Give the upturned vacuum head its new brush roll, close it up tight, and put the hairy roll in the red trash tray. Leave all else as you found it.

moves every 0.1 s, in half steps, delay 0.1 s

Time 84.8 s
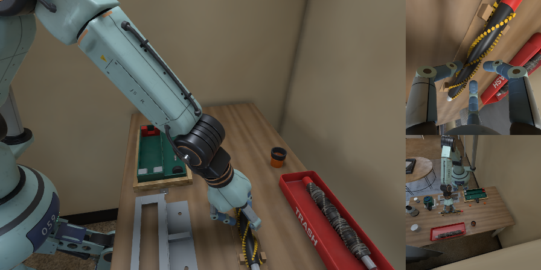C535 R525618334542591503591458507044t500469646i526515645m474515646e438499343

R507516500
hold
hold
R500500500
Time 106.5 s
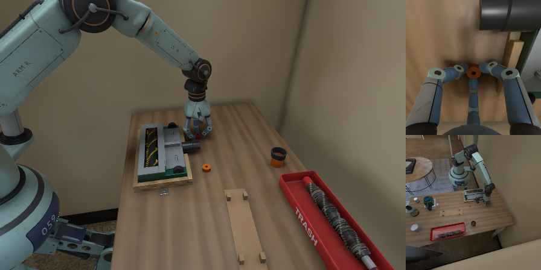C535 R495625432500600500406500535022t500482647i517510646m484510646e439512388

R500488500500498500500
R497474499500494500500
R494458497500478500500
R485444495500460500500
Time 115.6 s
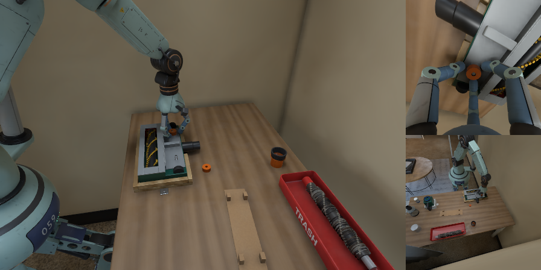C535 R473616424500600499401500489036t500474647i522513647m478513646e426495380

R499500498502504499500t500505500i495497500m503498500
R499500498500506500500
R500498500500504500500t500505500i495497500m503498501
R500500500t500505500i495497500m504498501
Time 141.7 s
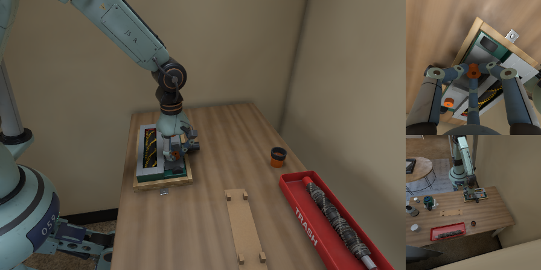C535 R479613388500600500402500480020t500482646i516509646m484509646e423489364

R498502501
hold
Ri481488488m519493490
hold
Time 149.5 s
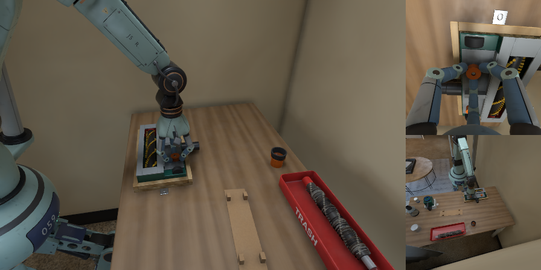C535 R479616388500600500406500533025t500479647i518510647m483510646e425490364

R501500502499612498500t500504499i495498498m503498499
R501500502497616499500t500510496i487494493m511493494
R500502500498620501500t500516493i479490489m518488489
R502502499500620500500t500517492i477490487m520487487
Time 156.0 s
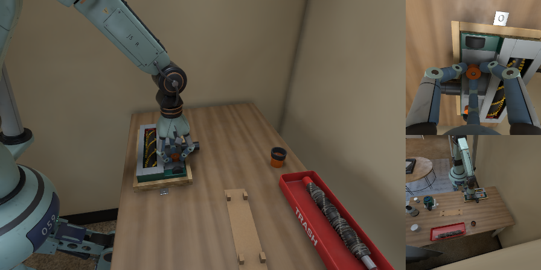C535 R479616388500600500403500525025t500480646i518511646m482510647e425490364

R500500500500508500500t500501499i497498498m504498498
R500502500500550500500t500508496i489494494m512493493
R500502500499594498500t500514492i482490489m519488488
R500500500499612498500t500512495i484492492m516489491
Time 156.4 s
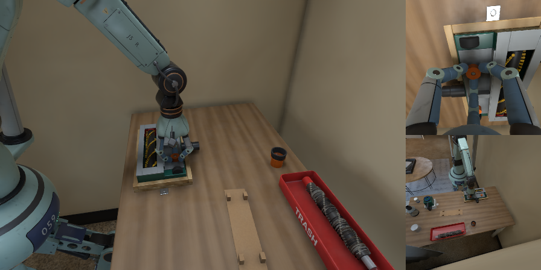C535 R479616388500600500413500550022t500481646i517509646m484510646e425490364

R500500500500616500500t500513494i483491491m517488490
R500500500500620500500i482491491m517487490
R500500500498620501500t500514493i481491490m518487489
R500498500498616501500t500515493i480490489m519486488
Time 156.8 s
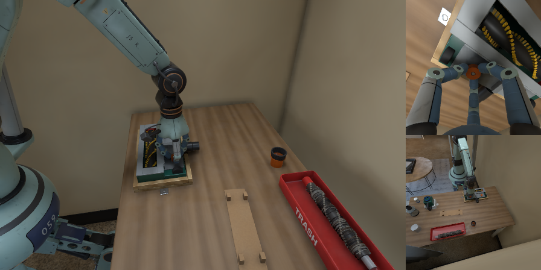C535 R479616388500600500484500599021t500481646i516509646m485510646e425490364

R499498498499616498500
R499500498499618498500t500515492
R500500500500616500500
R500498500500618500500
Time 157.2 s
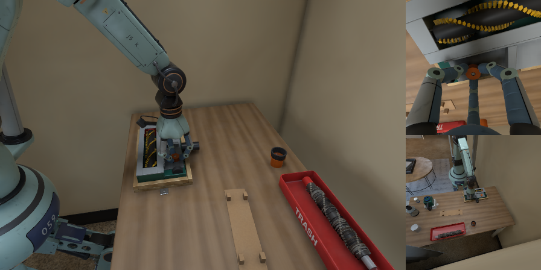C535 R479616388500600500566500575020t500482645i516509646m485510646e425490364

R500498500500620500500
R500500500500620500500
R500500500498616501500
R500498500498618501500
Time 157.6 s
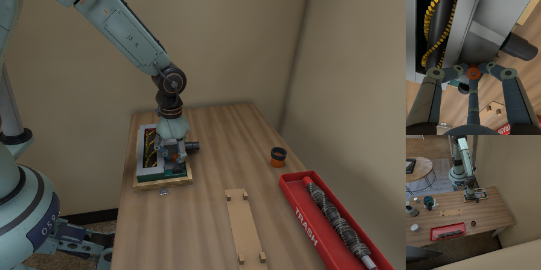C535 R479616388500600500600500495020t500482645i516509646m485510646e425490364

R500498500499618498500
R500500500499620498500
R500500500500618500500
R500498500500616500500
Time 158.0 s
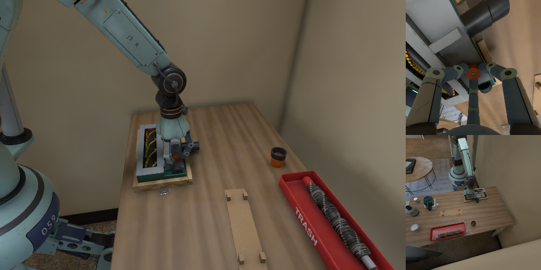C535 R479616388500600500558500419020t500482645i516509646m484510646e425490364

R500498500500616500500
R500500500500616500500m519485488
R500500500498620501500
R500500500498618501500
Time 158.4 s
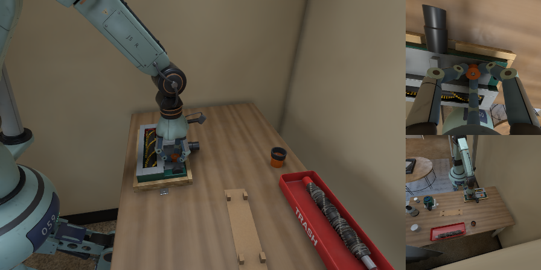C535 R479616388500600500474500403020t500481645i516509646m485510646e425490364

R501500502499610498500t500511496i487494494m512488493
R501500502499570498500t500511495
Rt500512494i486491492m515487490
R500500500500504500500t500513493i485491491m516487489
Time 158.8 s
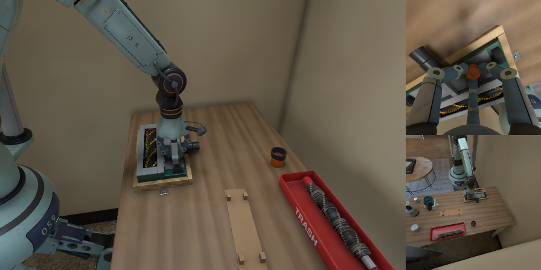C535 R479616388500600500421500438021t500481646i516509646m484509646e425490364

Rt500514493i484490491m517487489
hold
Rt500511495i488493493m513490492
R500498500t500504499i496498498m505497498
Rt500499500i501501500m499500500
R500496500t500497500i503502500m497501500
R500496500500492500500t500496500i503502500m496502500
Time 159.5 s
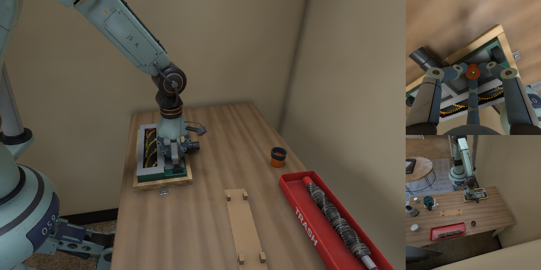C535 R479616388500600500421500439023t500480646i517509646m483509647e425490364

R500492500500452500500
R502488499500410500500i503501500m497502500
R502492499500392500500t500499500i502501500
R500496500500388500500t500499500i502501500m498502500
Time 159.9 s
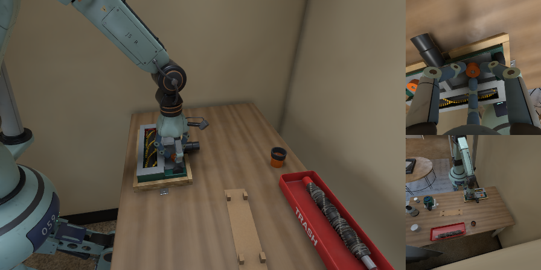C535 R479614388500600500448500415030t500476646i520511646m479511647e424489364

R500500500501388502500t500498500i502501501
R500500500501386502500
R500500500503386501500
R500500500502388499500
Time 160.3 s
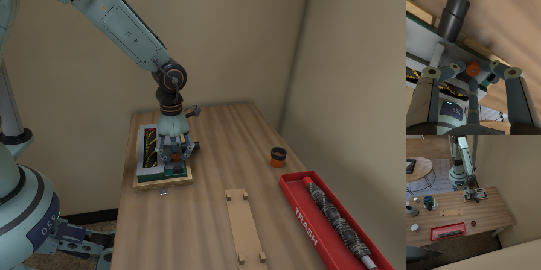C535 R479614388500600500530500405035t500474646i522512646m478513647e424489364

R500500500500388500500
R500500500500386500500
R500500500501386502500
R500500500501386502500
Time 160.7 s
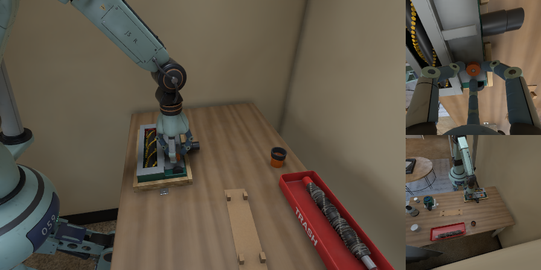C535 R479614388500600500592500460036t500474646i522512647m477513647e423489364

R500500500500388500500
R500500500502390499500
R500500500501388502500
R500500500501386502500
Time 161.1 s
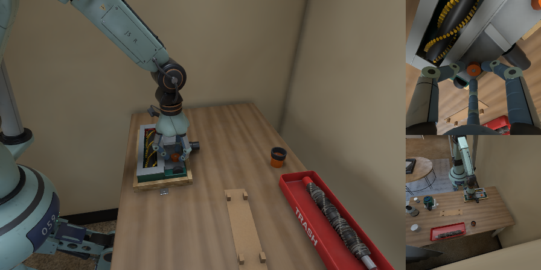C535 R479614388500600500590500544036t500474646i522512647m477513647e423489364

R501500502500388500500
R500502500502388499500
R500504500502386499500
R500506500500388500500
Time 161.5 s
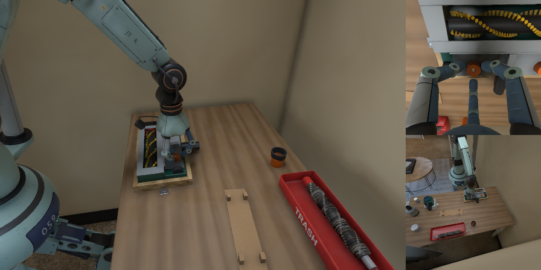C535 R479614388500600500524500597036t500474646i522512647m477513647e423489364

R500508500500388500500
R500510500500388500500
R499508498500386500500
R497504499500396500500i504501501
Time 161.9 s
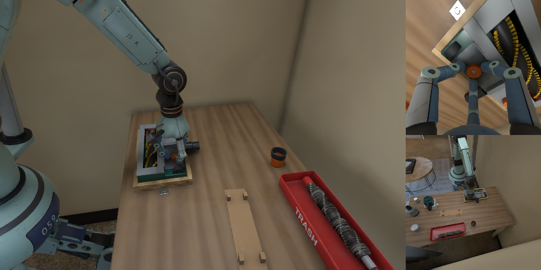C535 R479615388500600500443500582034t500474646i519512646m477513647e424490364

R499504498500434500500
R499502498500476500500i506501501
R499502498500496500500i506502502
Ri506502502
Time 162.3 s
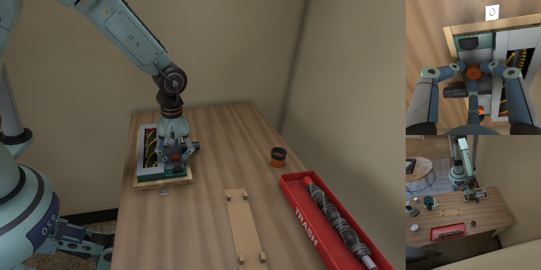C535 R479616388500600500410500544033t500474646i519512646m477513647e425490364

Ri507503502
Rt500504500i500500501m504498500
R498502501500504500500i498499501
R498502501500506500500i497499501m504497500
Rt500504501i496499501m504497500
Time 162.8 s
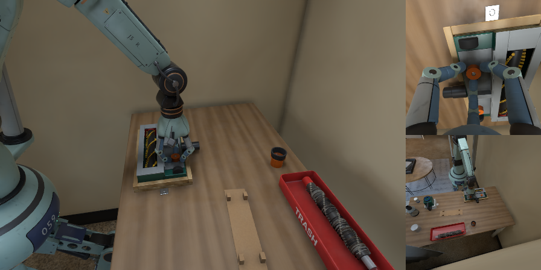C535 R479616388500600500410500544030t500477646i520510646m480512647e425490364

Rt500504500i495499500m504497500
Rt500504500i495498500m504498500
R500500500500508500500t500503499i495497498m505498498
R500502500500546500500t500510495i487493493m513493493
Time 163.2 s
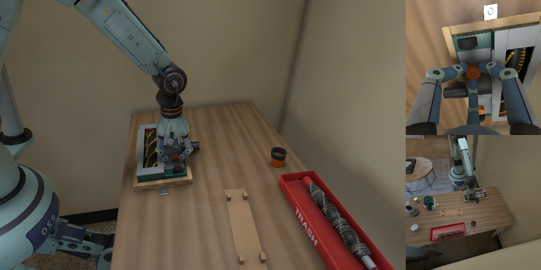C535 R479616388500600500411500546024t500480647i517509647m482510647e425490364

R500502500500586500500t500516492i480489487m520489488
R500500500499602498500t500517491i478489486m521487487
R500500500499606498500t500516492i478491487
R500500500500606500500m519485487
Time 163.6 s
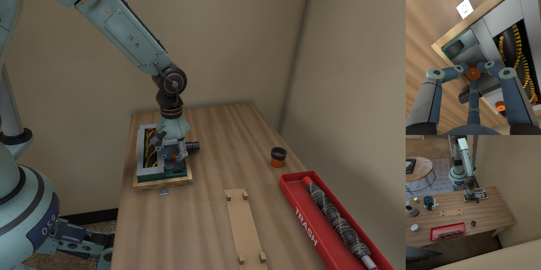C535 R479616388500600500448500585020t500481646i516506646m485511646e425490364

R500500500500606500500t500510495i483496492m512489492
R500500500497606499500t500512495i481495491m514487491
R500500500497608499500t500510495i483496492m512488492
R502500499500606500500t500512495i481495491m515487491
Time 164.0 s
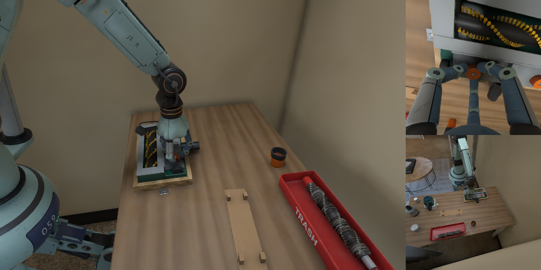C535 R479616389500600500526500597021t500481646i516507646m484510646e425490364

R501500497500608500500t500511495i483496492m513489492
R501500497500606500500i482496491m514488491
R500500500500606500500t500513494i480495490m516487490
R500500500498608501500t500515492i478493488m518486488
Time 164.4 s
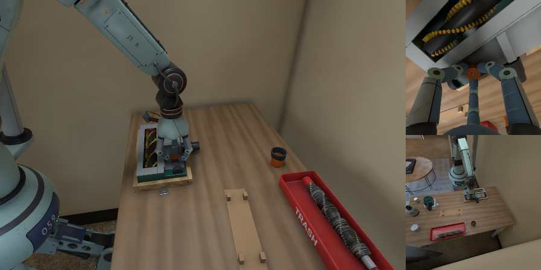C535 R479616388500600500587500548021t500481646i516507646m484510646e425490364

R500500500498608501500t500513494i481495491m515487491
R500500500499608498500
R500500500499606498500
R500500500498606501500i481496491
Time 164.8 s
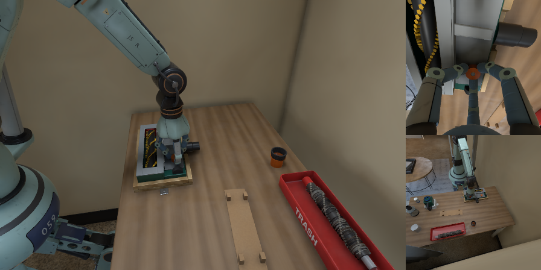C535 R479616388500600500595500469021t500481646i516507646m484510646e425490364

R500500500498604501500t500513494i480496490m515486490
R498500501500590500500t500514493i477497488m516482488
R497500499500576500500t500515493i475498488m516480487
R499500498500568500500t500514493i474500488m515477487
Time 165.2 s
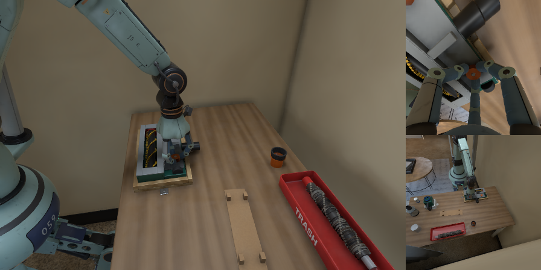C535 R479616388500600500549500413020t500483645i517504646m487514646e425490364

R500500500500566500500i473503488m513476487
R500500500500566500500i472504488m511475487
R500500500500560500500i472506488m510473487
R500500500500540500500
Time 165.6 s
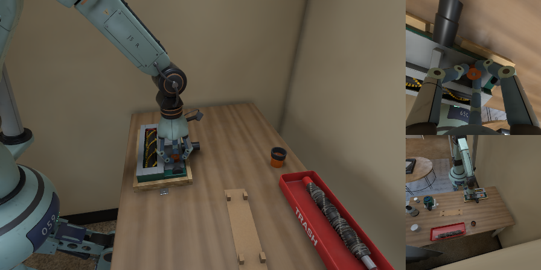C535 R479616388500600500502500400020t500483645i518501645m489515645e425490364

hold
R499500498498506501500
hold
hold
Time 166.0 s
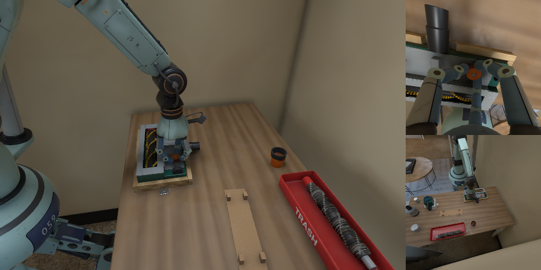C535 R479616388500600500485500401020t500482646i518501645m489516645e425490364

R497498499t501511495i478504492m509478491
Rt500504498i494500498m504494498
R497496499t500499500i501501500m499500500
R497492499500500500500t500497500i502502500m497501500
R499480498501496497500t500495500i503504500m494501500
R496466498502486492500t500482500i514513500m482506500
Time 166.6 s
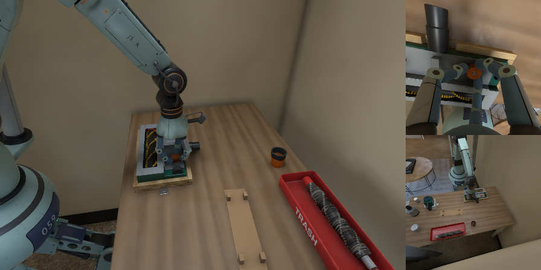C535 R479616388500600500485500401025t500480646i521500646m489518646e425490364

R491454496503460482500t500482501i515518501m479504501
R486448496505438474500i511515501m483502501
R483444494501424467500
R484444493496420463500i501503500m497499500
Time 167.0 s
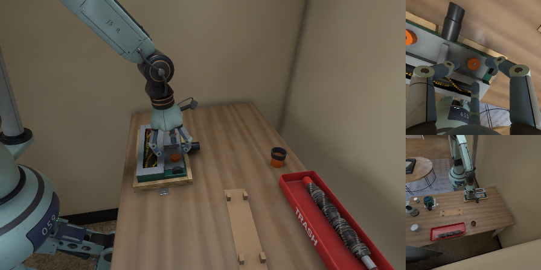C535 R477606388512599504514503401058t500463647i533516646m470521646e414483360

R484442493493418460500i500501500
R484446493487424459500m499499500
R485450495484432461500
R486458496483444468500
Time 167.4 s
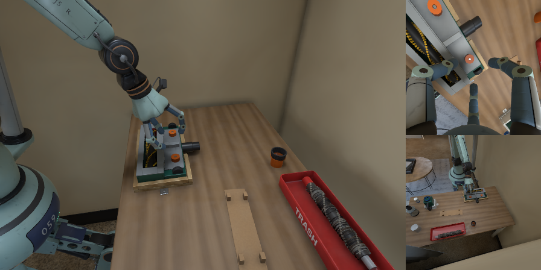C535 R474594387537592513566484427062t500461647i534519647m467520646e395475352

R492476498491466480500
hold
hold
hold
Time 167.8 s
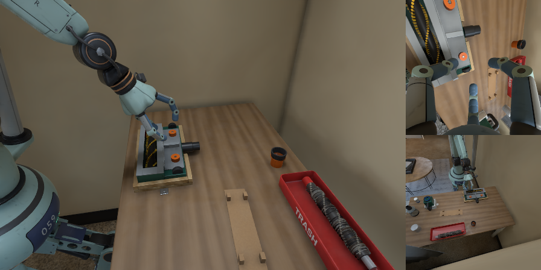C535 R473588386547586518579467448062t500461647i534519647m466519646e386474348

hold
hold
hold
hold
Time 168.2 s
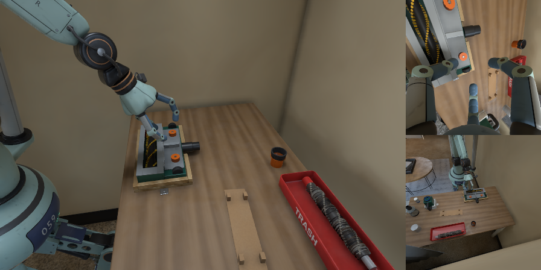C535 R473588386547587518579468448062t500461647i534519647m466519646e386474348

hold
hold
hold
hold
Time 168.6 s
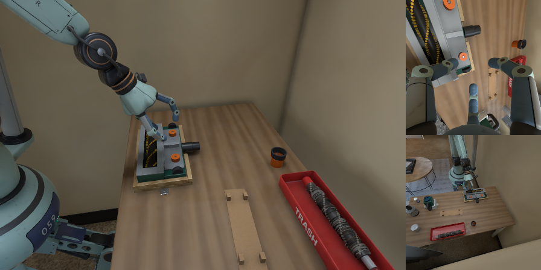C535 R473588386547587518579468448062t500461647i534519646m466519646e386474348

done
